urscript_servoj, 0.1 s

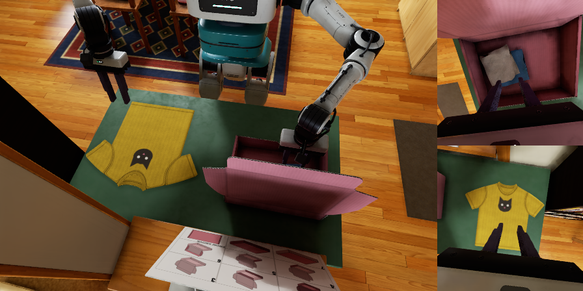R joints 130 53 -123 100 -75 77 41, 507 -300 251, 21 0 -98, 0 -100 0, 40. L joints 87 42 -88 70 87 -89 28, 566 311 116, 0 1 -100, -1 -100 -1, 48. Torso joints 329. Base. Camera 968 180 903, -46 -15 -87, -22 97 -5
servoj([2.2693, 0.9168, -2.1519, 1.7447, -1.3110, 1.3518, 0.7122]) # right
rq_move(175) # right
servoj([1.5159, 0.7299, -1.5394, 1.2270, 1.5254, -1.5605, 0.4911]) # left
rq_move(159) # left
set_torso([0.329])
set_base([0.000, 0.000, 0.0000])

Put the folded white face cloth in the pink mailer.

servoj([1.4878, 0.7210, -1.5607, 1.2706, 1.4825, -1.5382, 0.5032]) # left
rq_move(191) # left
set_base([0.000, 0.000, -0.0001])
